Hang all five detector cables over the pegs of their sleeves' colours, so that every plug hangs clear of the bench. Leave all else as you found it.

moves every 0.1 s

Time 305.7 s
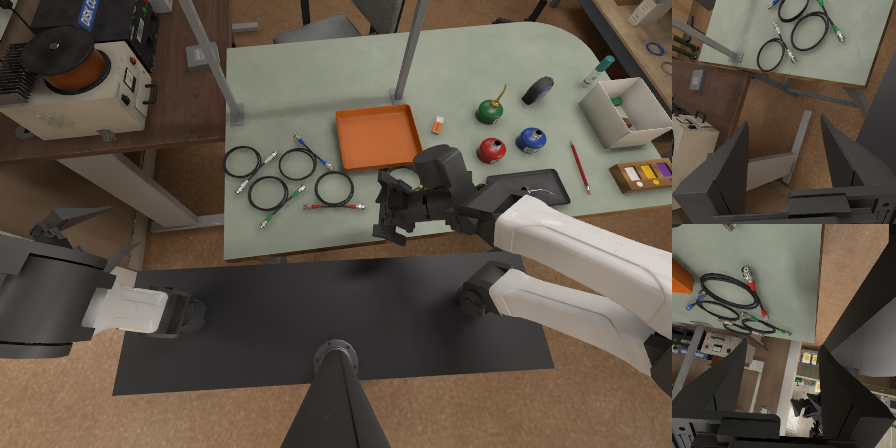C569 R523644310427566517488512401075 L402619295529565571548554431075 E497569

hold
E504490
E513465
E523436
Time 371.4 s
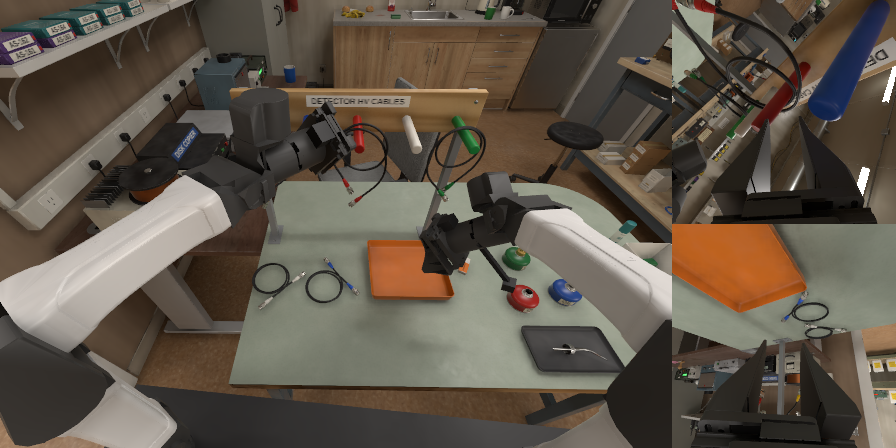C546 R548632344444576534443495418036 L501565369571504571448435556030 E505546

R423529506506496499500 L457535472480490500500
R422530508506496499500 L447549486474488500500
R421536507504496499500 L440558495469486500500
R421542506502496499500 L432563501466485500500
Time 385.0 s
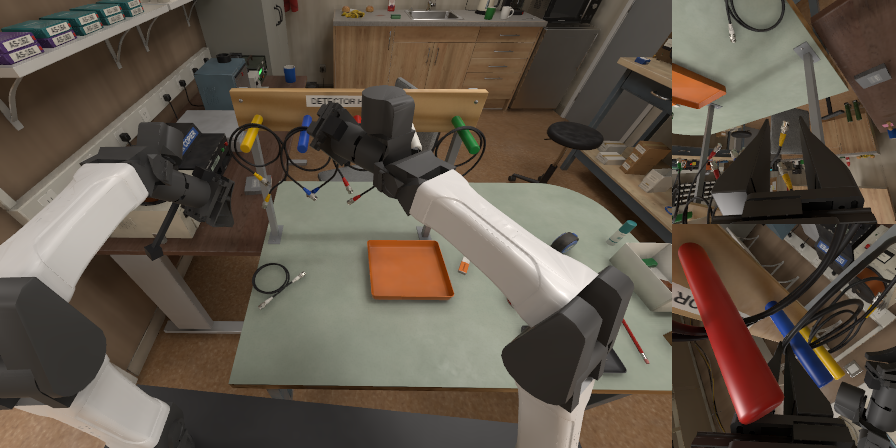C546 R492569383433505574445563446004 L437613364541572556418501558030 E505546

hold
hold
hold
hold
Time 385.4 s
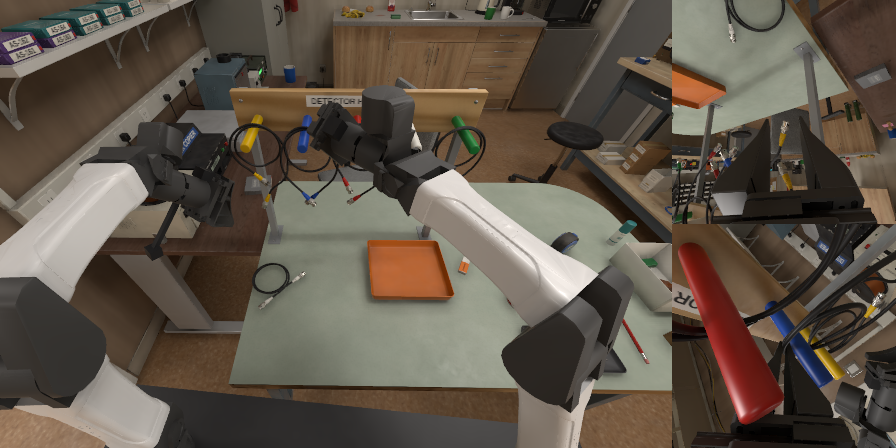C546 R492569383433505574445563446004 L437613364541572556418501558030 E505546

hold
hold
hold
hold
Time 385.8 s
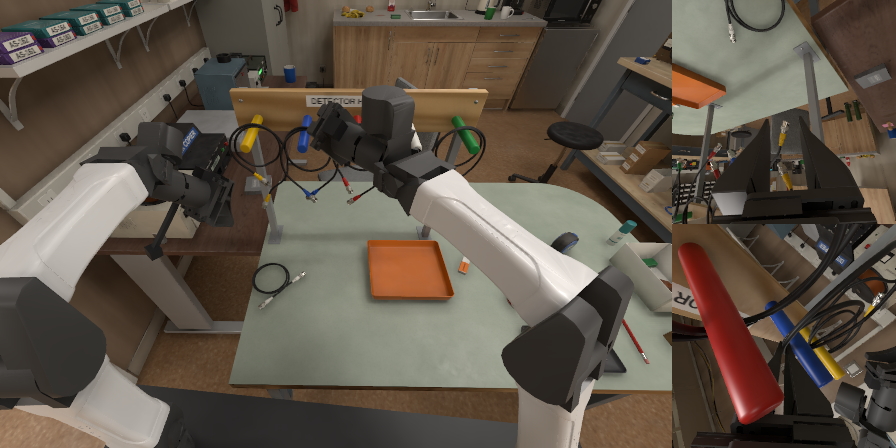C546 R492569383433505574445563446004 L437613364541572556418501558030 E505546

hold
R504502497498500500526
R505502496
R506501493
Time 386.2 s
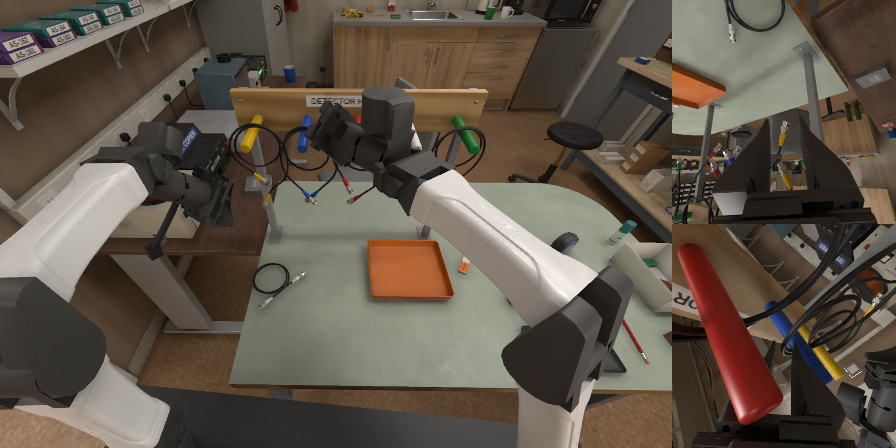C546 R492569383433505574445563446029 L437613364541572556418501558030 E505546

R507499489498500499500
R508495479
R510489469
R509486456499501500500
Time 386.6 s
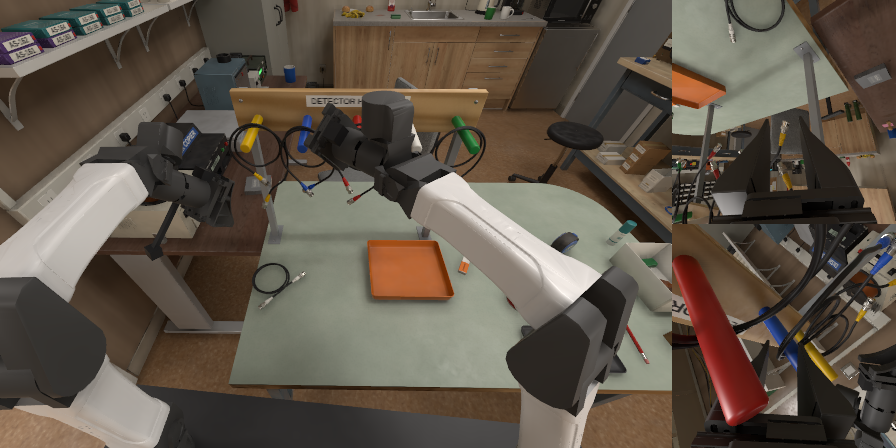C546 R493572381433508574446563444030 L437613364541572556418501558030 E505546

R508488447499501500500
R501499445496502500500
R495516449492504501503
R489538463487506501500
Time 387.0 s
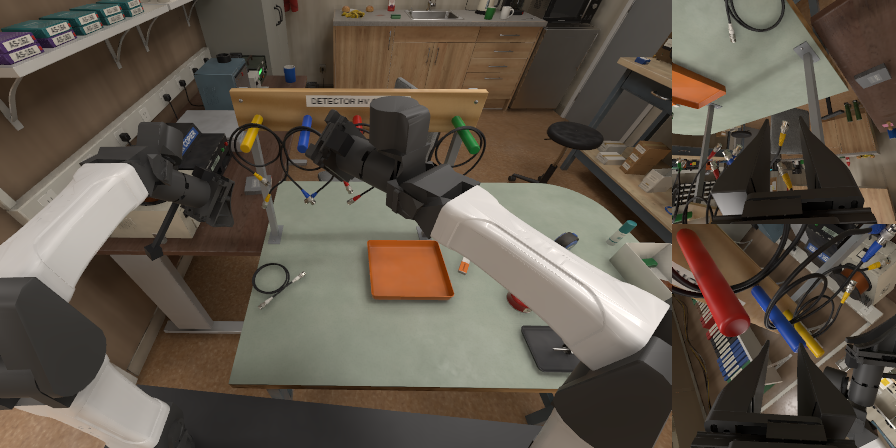C546 R494570368433510573447562443032 L437613364541572556418501558030 E505546

R486559478482509502503
R482575490477512502500
R480583497475513503500
R476588503473514503500
